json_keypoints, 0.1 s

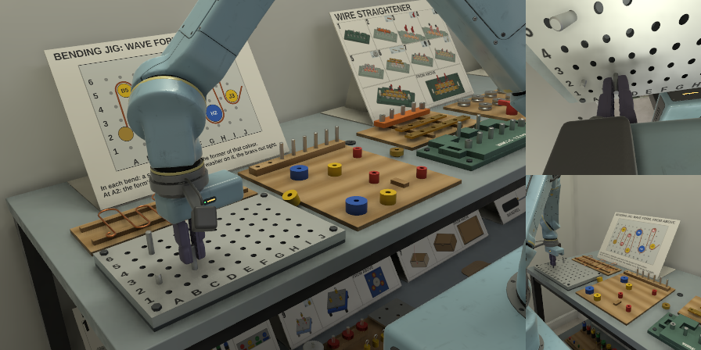R 374 356 46, 0 -1 -100, 3 -100 1, 7. Camera -156 589 368, 78 -51 -37, -57 -82 -6
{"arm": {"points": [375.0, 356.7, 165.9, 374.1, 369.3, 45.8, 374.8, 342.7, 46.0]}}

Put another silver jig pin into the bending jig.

{"arm": {"points": [375.3, 356.7, 165.9, 374.0, 374.3, 45.8, 374.9, 337.6, 46.0]}}
